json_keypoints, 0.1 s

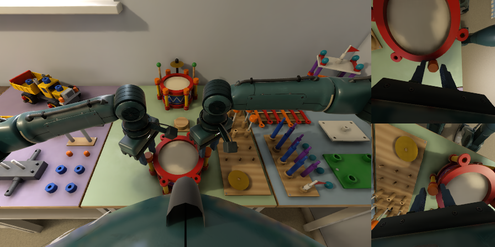R 390 -68 109, 0 0 -100, -56 83 0, 36. L 371 115 109, 0 0 -100, -90 44 0, 36. Base. Head 0 48. Camera 108 0 545, 67 0 -74, 0 -100 0
{"right": {"points": [389.7, -68.3, 229.1, 406.0, -91.4, 109.1, 374.6, -45.0, 109.0]}, "left": {"points": [370.3, 114.8, 229.1, 345.7, 126.8, 109.0, 396.0, 102.3, 109.3]}, "base": [0.0, 0.0, 0.000], "head": [0.000, 0.838]}

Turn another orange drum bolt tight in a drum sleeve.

{"right": {"points": [389.7, -69.3, 229.1, 400.1, -83.7, 109.1, 380.5, -54.7, 109.1]}, "left": {"points": [370.3, 116.0, 229.3, 355.1, 122.4, 109.1, 386.5, 107.1, 109.4]}}
